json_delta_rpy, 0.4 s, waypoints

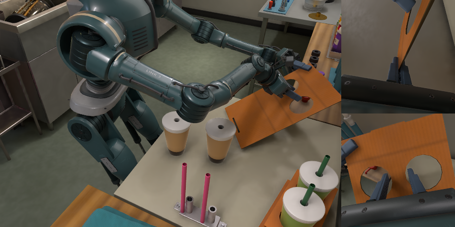R 637 79 924, 76 30 -57, 36 -93 0, 43. L 682 194 962, 65 -73 21, 49 19 -85, 2. Base. Camera 446 -857 1531, -21 75 -63, 96 27 0

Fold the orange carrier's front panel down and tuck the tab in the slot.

{"right": {"position": {"x": -16.6, "y": -19.2, "z": 17.6}, "rotation": {"roll": -1.7, "pitch": 3.0, "yaw": 7.6}, "grip": 0.34}, "left": {"rotation": {"roll": -0.1, "pitch": 0.0, "yaw": 0.0}, "grip": 0.04}, "base": {"forward": -0.2, "left": -0.2, "turn_left": 0.0}}
